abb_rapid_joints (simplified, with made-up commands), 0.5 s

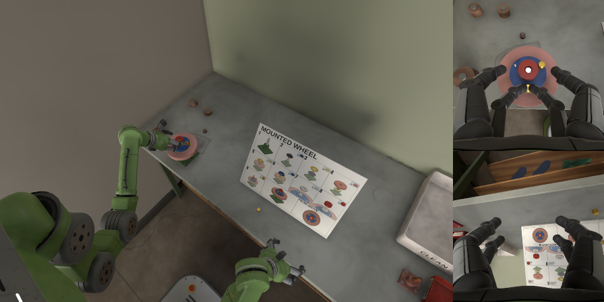R joints -6 -47 62 105 135 107 68, 453 -209 121, 54 -14 -83, 18 98 -5, 90, tips 19 -53 146, 18 53 146, -18 53 147, -18 -53 147. L joints 37 -16 65 68 54 -103 89, 547 437 138, 62 1 -79, 1 -100 -1, 73, tips 18 44 146, 18 -45 147, -18 -9 147, -18 8 147. Torso joints 737. Base. Camera 242 -232 1017, 38 42 -82, 65 -75 -8
T_ROB_R: MoveAbsJ [-5.6,-46.7,61.9,105.4,134.9,107.2,68.1], v10, fine, tool0;
T_ROB_R: g_MoveTo 89.8;
T_ROB_R: Set_thumb [18.6,-52.7,146.4];
T_ROB_R: Set_index [18.4,53.1,146.5];
T_ROB_R: Set_middle [-18.4,53.2,146.6];
T_ROB_R: Set_ring [-18.4,-53.2,146.7];
T_ROB_L: MoveAbsJ [37.3,-16.0,64.9,68.4,53.8,-103.0,89.5], v10, fine, tool0;
T_ROB_L: g_MoveTo 72.9;
T_ROB_L: Set_thumb [18.2,44.2,146.4];
T_ROB_L: Set_index [18.4,-44.6,146.8];
T_ROB_L: Set_middle [-18.4,-9.2,147.3];
T_ROB_L: Set_ring [-18.4,8.1,147.1];
Set_torso [737.0];
Set_base [0.0,0.0,0.0];

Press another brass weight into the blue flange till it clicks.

T_ROB_R: MoveAbsJ [-5.6,-46.7,61.9,105.4,134.9,107.2,68.0], v10, fine, tool0;
T_ROB_R: Set_thumb [18.5,-53.2,146.4];
T_ROB_R: Set_index [18.4,53.9,146.4];
T_ROB_R: Set_middle [-18.4,53.6,146.4];
T_ROB_R: Set_ring [-18.4,-52.6,146.8];
T_ROB_L: MoveAbsJ [37.4,-16.1,64.4,68.3,53.6,-102.4,89.1], v20, fine, tool0;
T_ROB_L: g_MoveTo 72.4;
T_ROB_L: Set_thumb [18.2,44.4,146.4];
T_ROB_L: Set_index [18.4,-44.6,146.9];
T_ROB_L: Set_middle [-18.4,-23.8,147.2];
T_ROB_L: Set_ring [-18.4,21.6,146.8];
Set_base [0.0,-0.1,0.0];
